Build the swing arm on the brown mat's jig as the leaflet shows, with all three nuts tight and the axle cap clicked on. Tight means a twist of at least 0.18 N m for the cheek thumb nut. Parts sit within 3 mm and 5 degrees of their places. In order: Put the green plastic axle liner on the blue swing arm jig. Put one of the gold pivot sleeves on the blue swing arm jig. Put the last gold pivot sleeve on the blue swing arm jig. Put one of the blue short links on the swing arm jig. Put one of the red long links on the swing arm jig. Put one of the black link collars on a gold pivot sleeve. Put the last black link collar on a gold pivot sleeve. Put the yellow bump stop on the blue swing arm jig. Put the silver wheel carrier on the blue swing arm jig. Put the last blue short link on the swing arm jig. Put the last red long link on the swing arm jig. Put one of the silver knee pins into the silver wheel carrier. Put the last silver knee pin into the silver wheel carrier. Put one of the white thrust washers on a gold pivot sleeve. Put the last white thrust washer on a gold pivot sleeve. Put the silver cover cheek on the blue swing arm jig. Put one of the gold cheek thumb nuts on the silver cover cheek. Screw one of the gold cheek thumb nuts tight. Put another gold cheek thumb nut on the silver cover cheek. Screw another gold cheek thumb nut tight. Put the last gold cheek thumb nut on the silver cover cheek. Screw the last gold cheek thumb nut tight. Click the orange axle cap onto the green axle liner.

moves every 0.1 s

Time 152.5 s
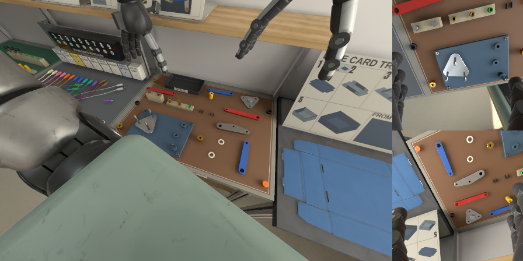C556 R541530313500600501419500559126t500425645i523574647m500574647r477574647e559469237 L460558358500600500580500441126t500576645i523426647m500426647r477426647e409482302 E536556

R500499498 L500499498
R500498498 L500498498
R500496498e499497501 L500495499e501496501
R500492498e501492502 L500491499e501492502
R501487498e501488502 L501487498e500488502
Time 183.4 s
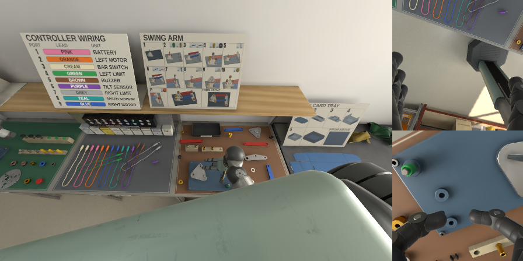C556 R535682310494600502405494530024t500478629i523603629m500520631r477602629e571631226 L379558283500600500597500523126t500576645i523426647m500426647r477426647e388482208 E487556

R475497553503466499500
R476502553503462499500
R476507551502460499500
R475517548501458498500
R475524544501457497500
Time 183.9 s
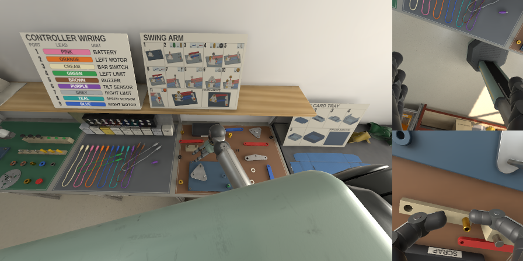C556 R521686338497600501409497459024t500478629i523603629m500520631r477602629e556636253 L379558283500600500597500523126t500576645i523426647m500426647r477426647e389482208 E487556

R480523536501463497500
R485517526501472498500
R493509513501485499500
R499502503
hold
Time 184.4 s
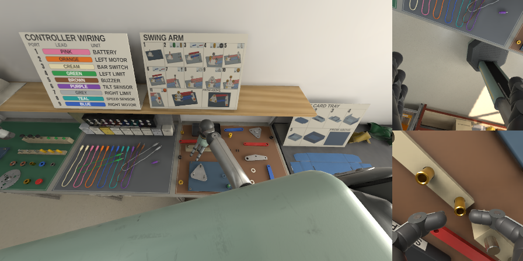C556 R514693350500600501434501425024t500478629i523603629m500520631r477602629e551634266 L379558283500600500597500523126t500576645i523426647m500426647r477426647e389482207 E487556

hold
hold
hold
R499501498
R497502496
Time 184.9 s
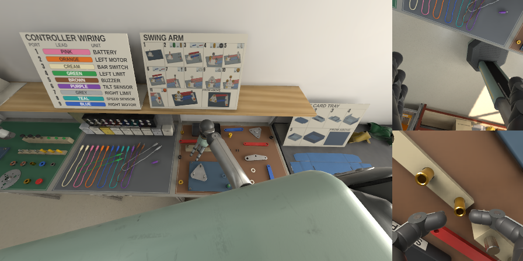C556 R514693350500600501434501425024t500478629i523603629m500520631r477602629e551634266 L379558283500600500597500523126t500576645i523426647m500426647r477426647e389482207 E487556

R498506496
R499509497
R500509498
R500507499
R501504500
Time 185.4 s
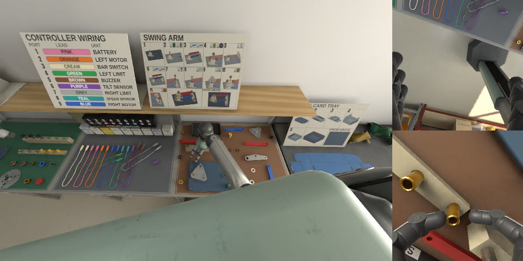C556 R512698349500600501434501425024t500478629i523603629m500520631r477602629e551634266 L379558283500600500597500523126t500576645i523426647m500426647r477426647e389482207 E487556

hold
hold
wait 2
Rt500503500m500498500
Rt500506500m500495500
hold
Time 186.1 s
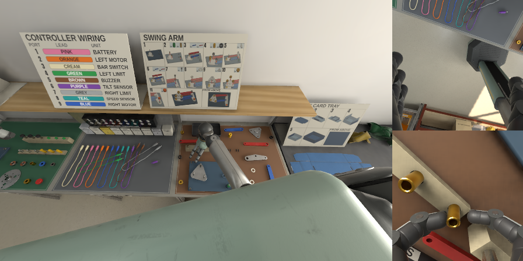C556 R513698349500600501434501425018t500481629i523603629m500518631r477602629e551634265 L379558283500600500597500523126t500576645i523426647m500426647r477426647e389482207 E487556

Rm500495500
Rt500503500m500495500
Rt500499500m500495500
Rt500498500m500495500
Rm500495500
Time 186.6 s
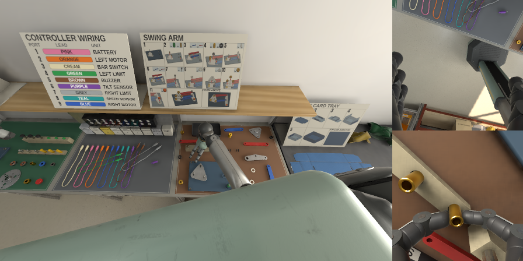C556 R513698349500600501434501425010t500483629i523603629m500511631r477602629e551634266 L379558283500600500597500523126t500576645i523426647m500426647r477426647e389482207 E487556

Rt500498500m500495500
Rm500495500
Rt500502499m500499499
Rt500505498i500497503m500497497r500497502
Ri500494505m500497497r500495504
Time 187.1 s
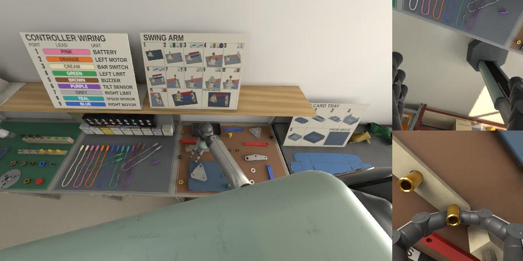C556 R513698349500600501434501425008t500483629i523602630m500508630r477601630e551634266 L379558283500600500597500523126t500576645i523426647m500426647r477426647e389482207 E487556

Rt500505499i500494505m500496498r500494505
Ri500494505m500495498r500495504
Rt500504498i500494505m500494497r500494505
Rt500505498i500494505m500493496r500493505
R501499499t500505497i500493505m500492495r500493504
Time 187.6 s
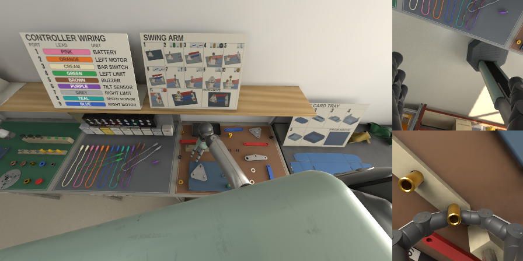C556 R513698349500600501434501425007t500483629i523596635m500508631r477592637e551634266 L379558283500600500597500523126t500576645i523426647m500426647r477426647e389482207 E487556

R501493499i500493505r500493504
R501485498501502501500t500506497m500491495r500493504
R500473491504514503500i500495503r500494503
R498464482506526505500t500504499i500496503m500497500r500494503
R499465468504521504500t500500502i500513489m500503504r500518488
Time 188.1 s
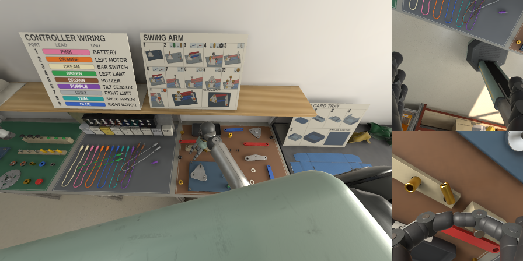C556 R512685343496600507418501443000t500488628i523589640m500502628r477583642e553635259 L379558283500600500597500523126t500576645i523426647m500426647r477426647e389482207 E487556

R502471457501509503500t500503501m500502503r500520487e520502471
R503478450498496501500t500505501e519500469
R504485450496488499500t500506500
R503493469497491499500t500506500
R502498490498496500500t500502498i500504497m500496498r500499500
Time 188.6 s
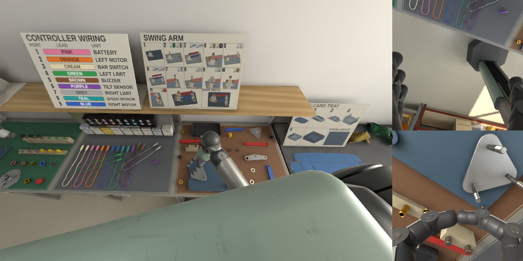C556 R513677323495600504422498437000t500491630i523598633m500506631r477602630e562635244 L379558283500600500597500523126t500576645i523426647m500426647r477426647e388482208 E487556

R501500500499499500500i500502499r500497503
R501500500500501500500t500501498r500496503
R503498506503515499500t500499499m500500499r500498502
R507497514506533499500t500493500i500502498m500508500r500501499
R514497528506545501500t500489500i500504496m500515500r500504497
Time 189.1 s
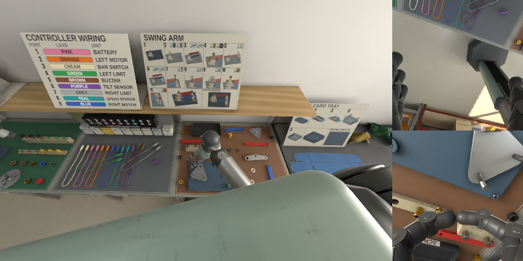C556 R515676327498599510406502465003t500487629i523598633m500508630r477600632e566635248 L379559283500600500597500523126t500576645i523426647m500426647r477426647e389482208 E487556

R521500540503551504500t500489501m500514501
R525512544499553504500t500492500i500503498
R524527539494553504500
R521534529492547503500i500504496m500502500
R516534519492538501500t500499500
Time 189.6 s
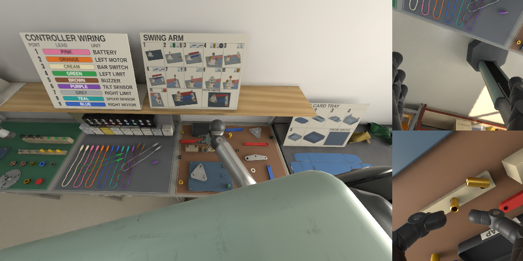C556 R526688347500600503417498556024t500478629i523601631m500520631r477603629e559635260 L379559283500600500597500523126t500576645i523426647m500426647r477426647e389482207 E487556

R510523509496522500500
R504508502499508500500
hold
R501499499
hold
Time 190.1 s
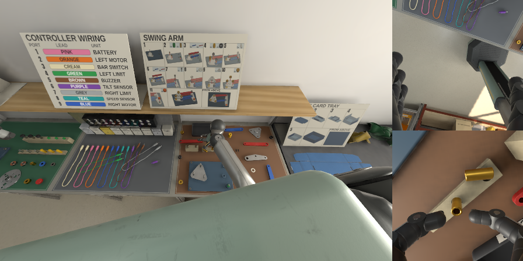C556 R528692349500600501425499566025t500477629i523602629m500520631r477603629e556635264 L379558283500600500597500523126t500576645i523426647m500426647r477426647e388482207 E487556

R501504500
R501510500
R500511500
R500509499
R501505499
